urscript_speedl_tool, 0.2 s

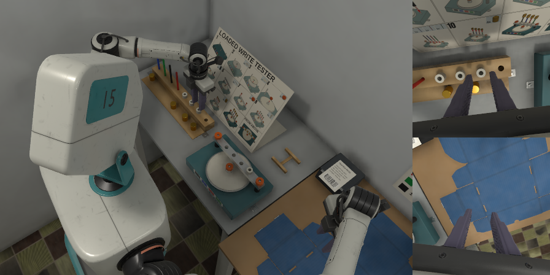R 347 956 305, 0 100 1, 11 1 -99, 40. L -8 1081 887, 1 100 0, 60 0 -80, 36. Base. Camera 1997, 2 83 56, 100 -2 0

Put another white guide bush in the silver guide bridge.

speedl(in_tool([0.000, 0.000, 0.000, 0.00, 0.00, 0.00]), a=5) # right
rq_move(176) # right
speedl(in_tool([0.004, 0.000, 0.061, 0.00, 0.00, 0.00]), a=5) # left
rq_move(184) # left
set_base([0.000, 0.000, 0.00])
